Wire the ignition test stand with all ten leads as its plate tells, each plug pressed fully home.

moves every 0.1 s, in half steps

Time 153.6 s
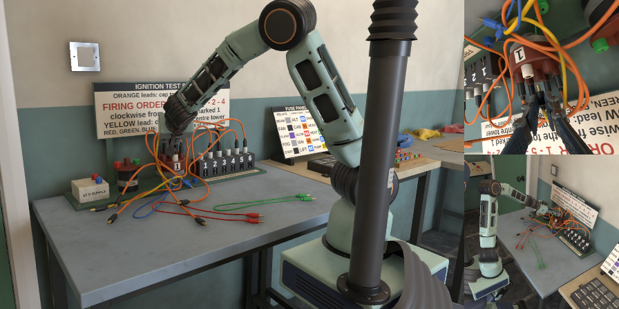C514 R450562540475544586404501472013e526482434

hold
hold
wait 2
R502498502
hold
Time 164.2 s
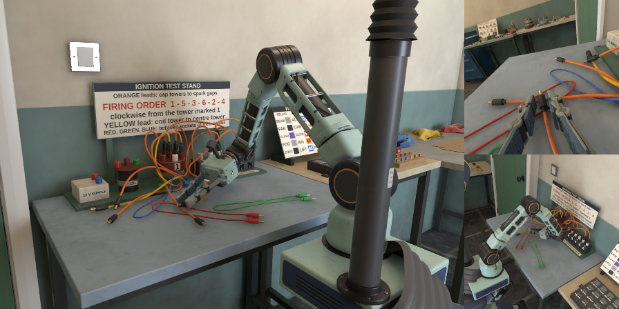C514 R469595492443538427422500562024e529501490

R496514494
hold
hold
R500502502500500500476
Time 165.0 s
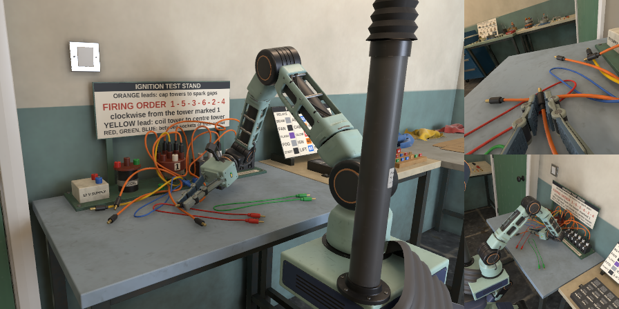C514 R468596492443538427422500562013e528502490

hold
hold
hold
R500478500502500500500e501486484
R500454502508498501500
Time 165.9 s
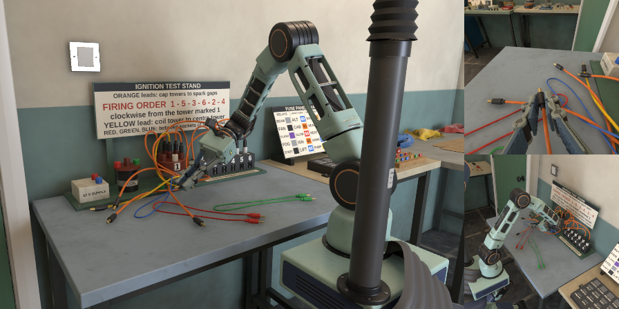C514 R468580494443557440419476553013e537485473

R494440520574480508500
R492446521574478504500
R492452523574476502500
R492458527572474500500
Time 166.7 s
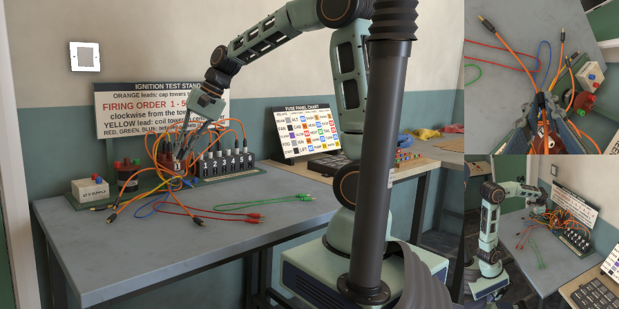C514 R464562506457590505412460473013e556472446

R487486541570470479500
R485486543566470475500
R474496552550478478500
R463506563533486485500
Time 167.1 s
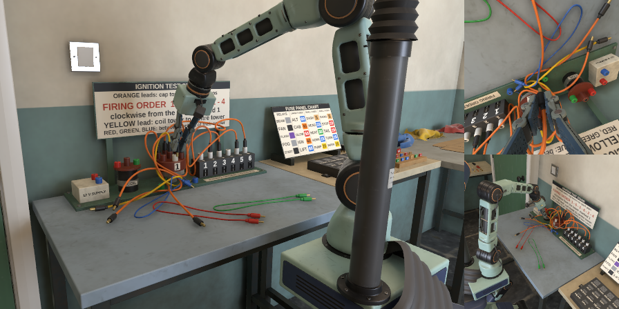C514 R459559515466586538418493443013e554472444

R461510561517494493500
R464510553506498498500
R470506546
R473504538
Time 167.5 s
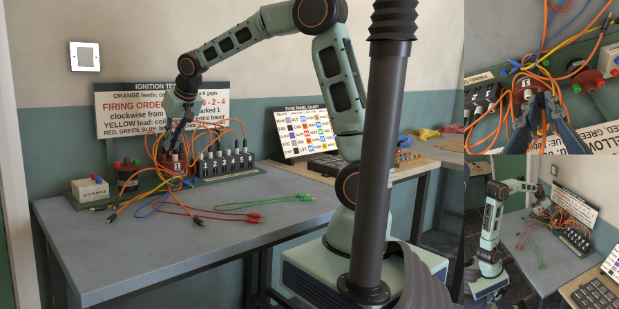C514 R451561527468585543419500441013e543476449

R477502532
R480502526
R489500515
hold
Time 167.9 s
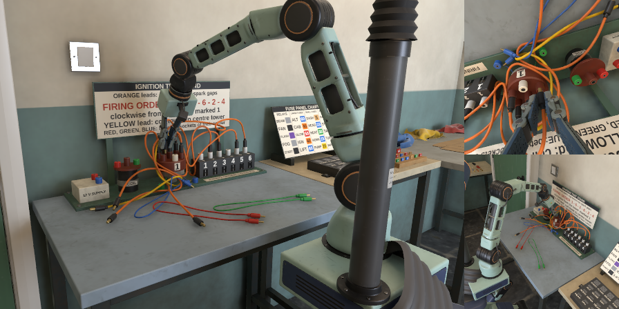C514 R447561533468585543419500441013e538478453

hold
R500500500502500500500
R500500500
hold
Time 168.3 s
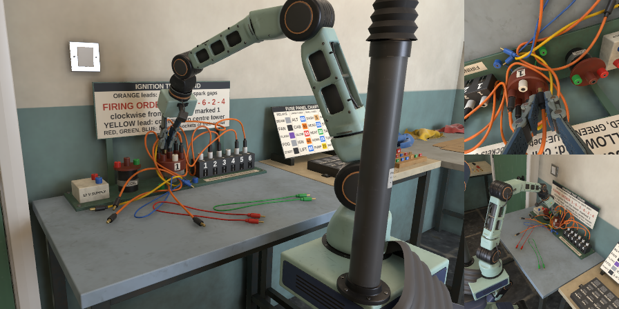C514 R447561533468584544419500441013e538478452

hold
R500506504
R497510510
R493508513
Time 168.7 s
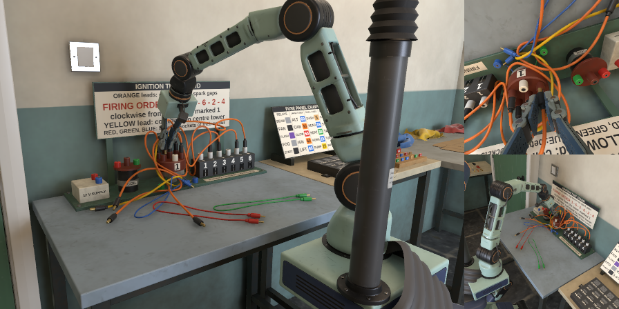C514 R447562534468584544419500441013e537478453

R489502513
R489500513
R491500511
hold
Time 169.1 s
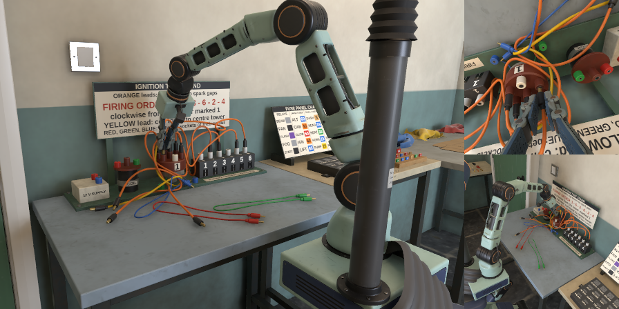C514 R445562536468584544419500441013e535480455

R500500498
R502504496
R502508498
R502508498498500500500
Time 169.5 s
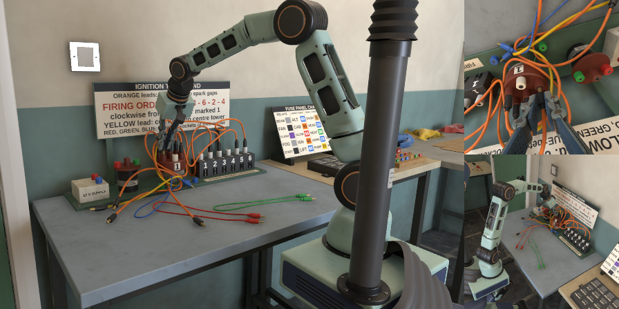C514 R445563536468584544419500441013e535480455

R502504496
R498504496
R494506498
R494506504
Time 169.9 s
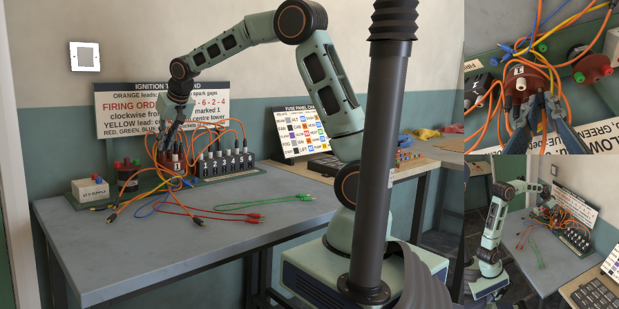C514 R445563536468584544419500441013e535480455

R495508508
R502508506
R506510504500500500500
R504512502500500498500
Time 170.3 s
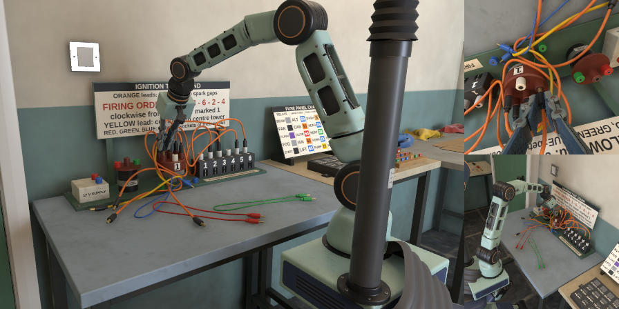C514 R445563536467584543420499441013e535480455

R500514500
hold
hold
R502514498
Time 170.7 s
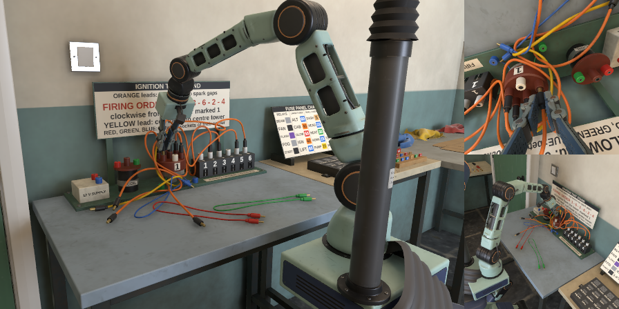C514 R445563536468584544420500441013e535480455

R504514494
R498514496
R494514498
R494514504
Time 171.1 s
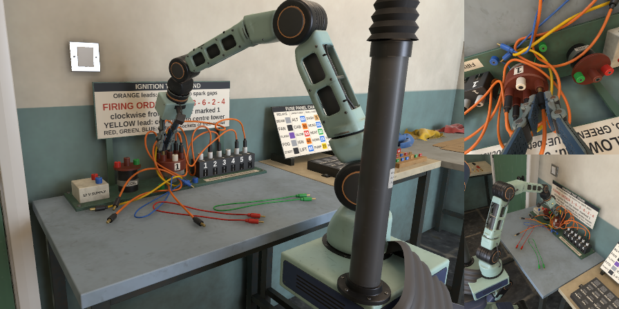C514 R445563536469584544419501441013e535480455

R497514508
R501514508
R506516504
R506516500
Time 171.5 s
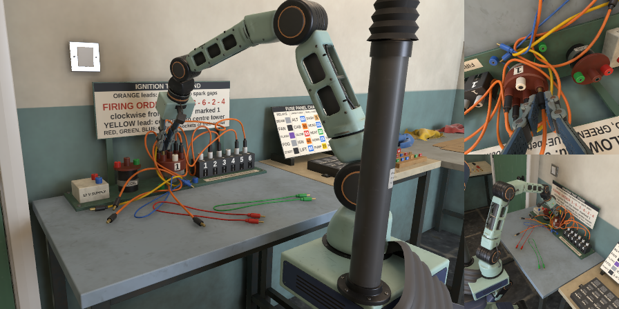C514 R445563536467584543420499440013e535480455

R502516496
R500518498496500496500
R500518502
hold
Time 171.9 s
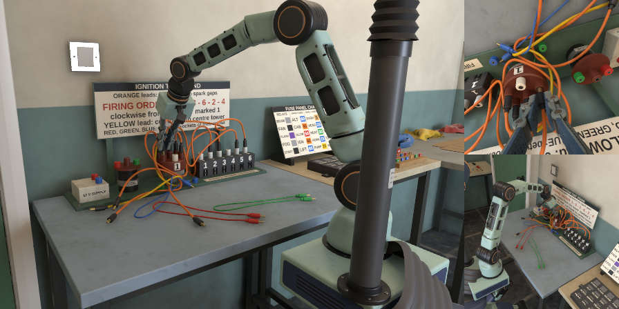C514 R445563536468584543420499440013e535480455

hold
R500506500500500498500
R500494502502500500500
R500490504
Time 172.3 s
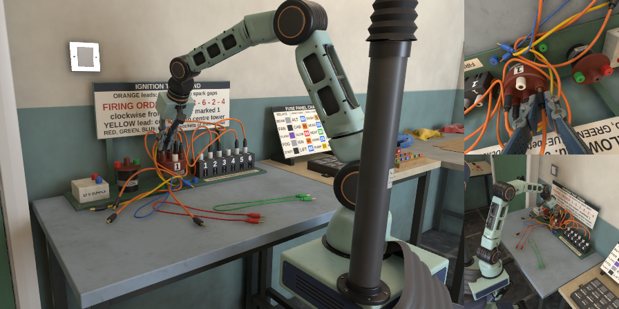C514 R445562536468584543420500440013e535480455

R498492506
R498504504
R498510502
R502508498
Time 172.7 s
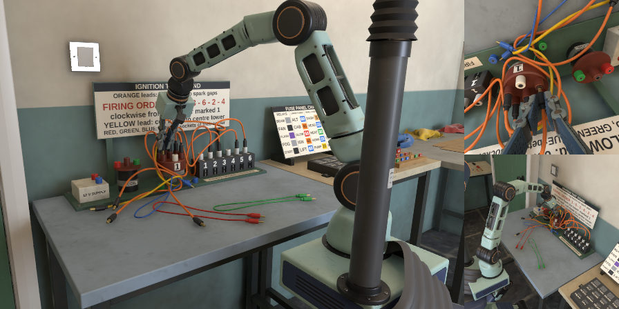C514 R444563537468584543420500440013e535480455

R502504494
R498502496498500498500
R492504499
R494504506
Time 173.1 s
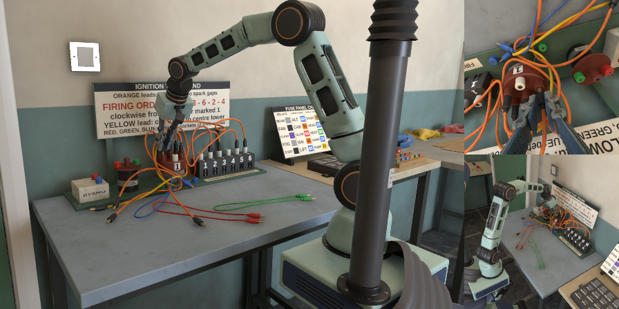C514 R444563537469585543420501441013e534480456

R497504508
R503506508
R506506506
R504508502
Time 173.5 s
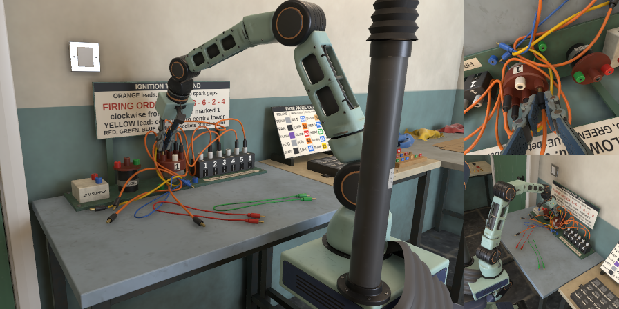C514 R444563537468585542420500440013e534480456

R502510500500502498500
hold
R500510500
hold
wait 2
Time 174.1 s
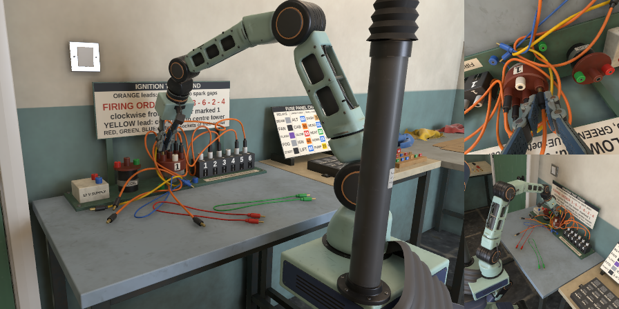C514 R444564537468585543419500441013e534480456

R500510502
R500512502
R502512502498500498500
R502514500
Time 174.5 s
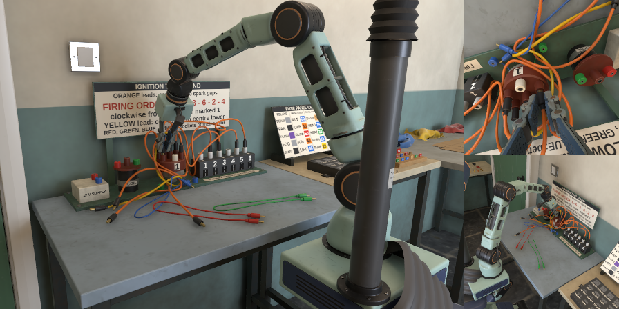C514 R444565537469585542420500441013e533481456

R502516500498500498500
R502520500
R502524500
R502526500
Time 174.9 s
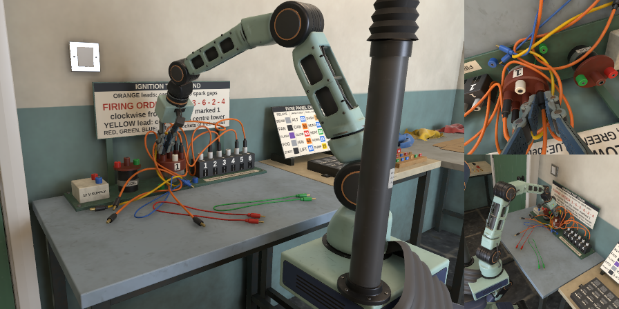C514 R444566537469585542420500441013e533481456

R502524500
R502528500
R502534502
R500538502
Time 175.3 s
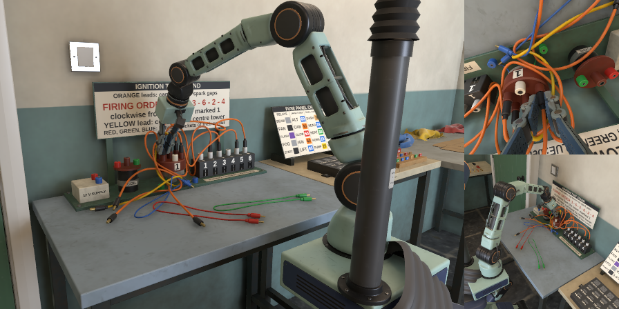C514 R444567537468585543420500441013e533481456

R500544502496500496500
R500548502
R500554502
R498506504498500498500
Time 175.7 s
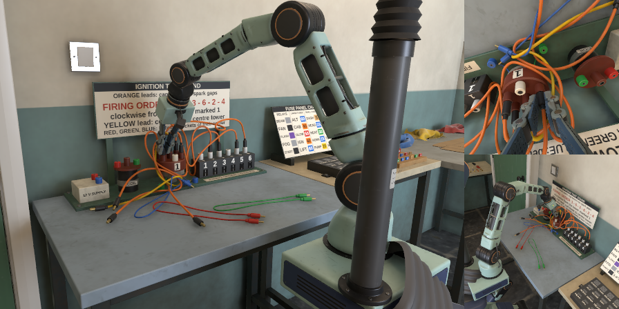C514 R444567537468584543420499440013e533481456

R498506502496500496500
hold
hold
hold
hold
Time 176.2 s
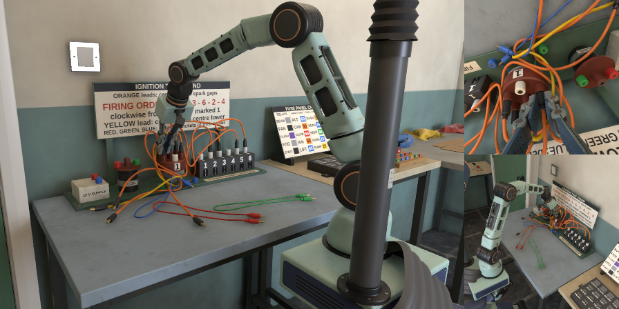C514 R444567537469585542420500441013e533481457

R502502500498500498500
R502498500
R502496500
hold
hold
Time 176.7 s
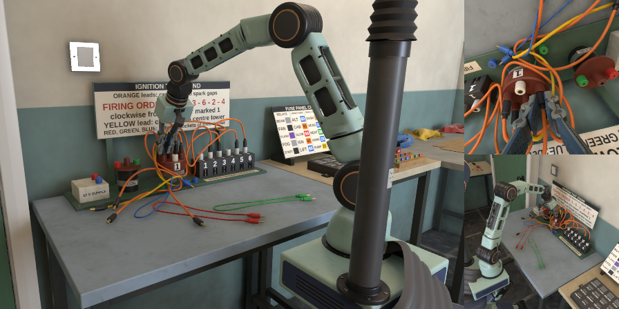C514 R444566537469586541420500440013e533481457

R500500500500500500500
hold
hold
hold
R500500500500500500510
R500500500500500500507
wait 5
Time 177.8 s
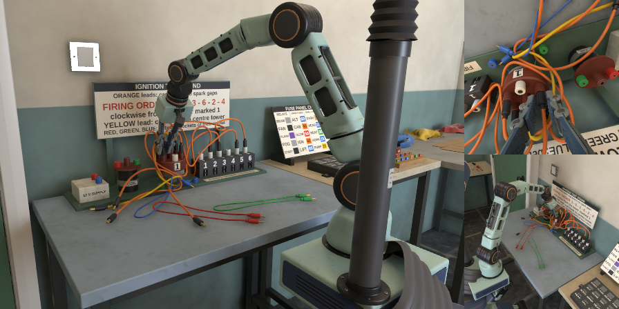C514 R444566537469586541420500441020e533481457

hold
R502492496
R509474489
R514456475500498498500
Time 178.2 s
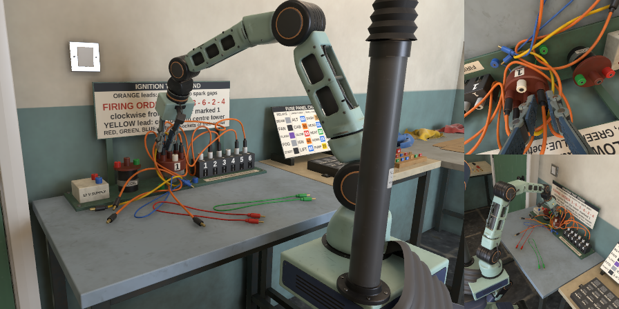C514 R446563535469586541420500440020e534480456

R513444457499492492497
R507446432495482484500
R495456407490468473500
R485474386487456467500
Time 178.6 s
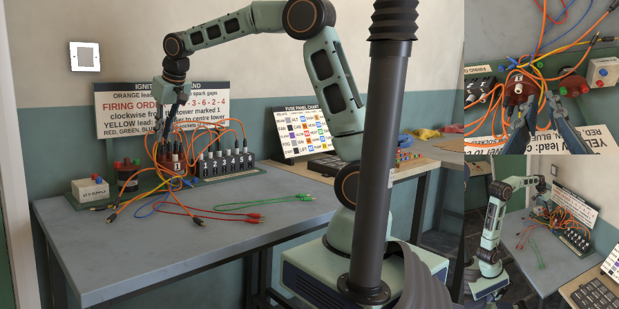C514 R446552519476591533432508427017e539478452

R482498378485452465500
R483520380485452467500
R485548388484454473500
R486572401484458477500
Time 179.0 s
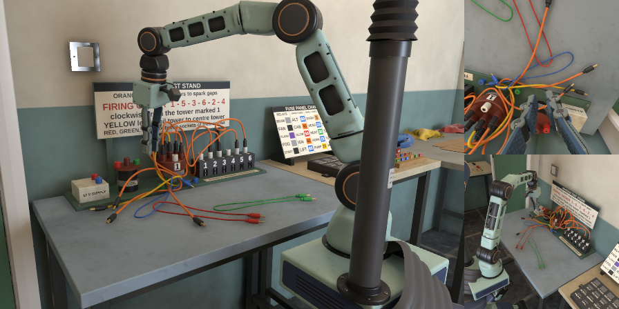C514 R443559494489598516463511408017e533480451

R487584411483462481500
R488584419483466485500
R492576429485470487500
R492562443487474491500
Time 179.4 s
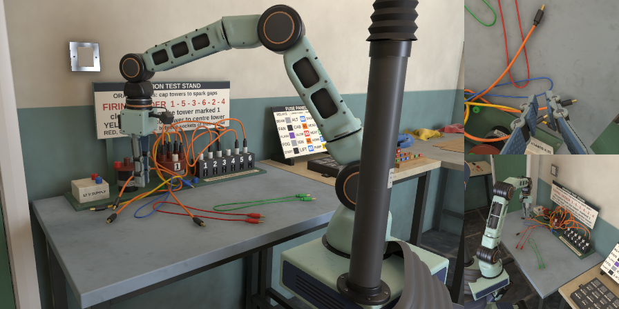C514 R440576477498600504488503401017e525484452

R495544461491482493500
R498526478494490496500
R499512490
hold
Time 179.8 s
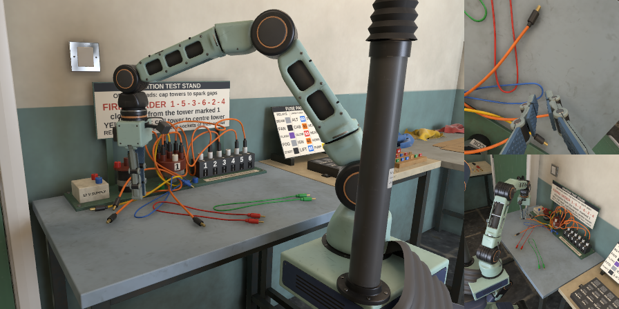C514 R440581473501600500495500400017e522486453

R500500500
hold
R500506500
R500524500
R500540500
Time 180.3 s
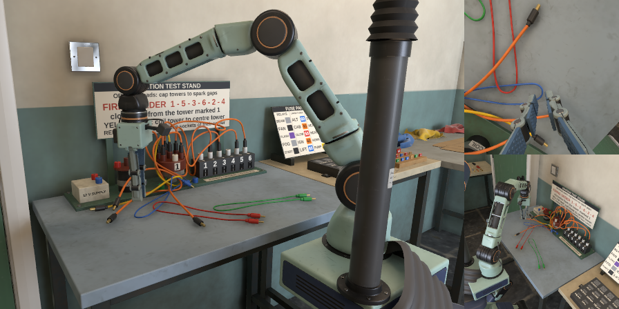C514 R440583473500600500495500400017e521487454

R500550500
R498548502500500502500
R498542502
R500528500
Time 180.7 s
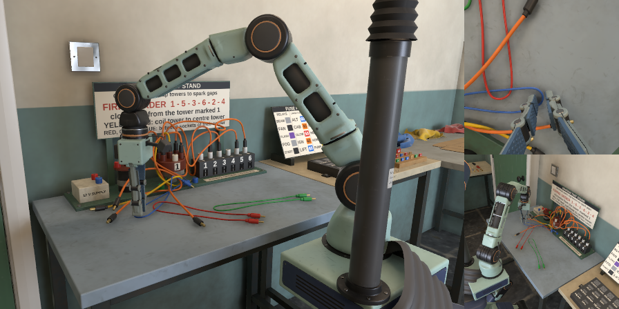C514 R439593473500600500495500400017e519489455

R500516500
hold
hold
R500498500500498500482
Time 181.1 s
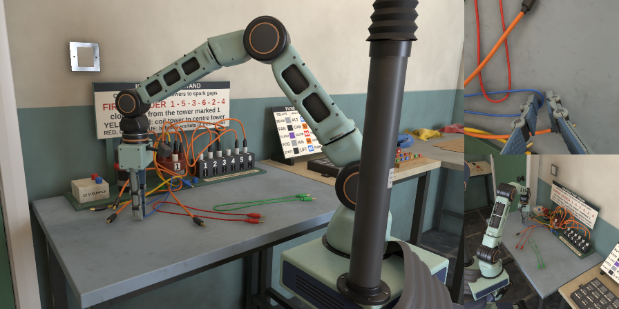C514 R439595473500600500495500400017e518489455

hold
R500500500500500500500
hold
hold
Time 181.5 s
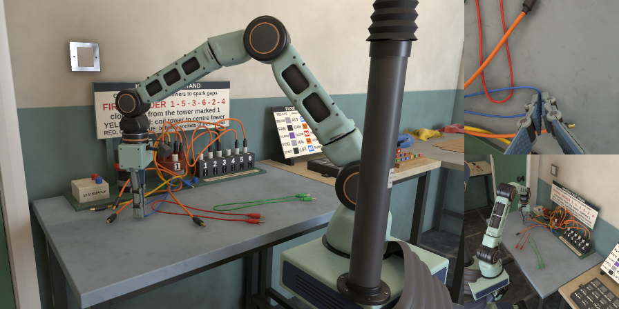C514 R439595473500600500495500400003e518489455

hold
hold
hold
R498498478
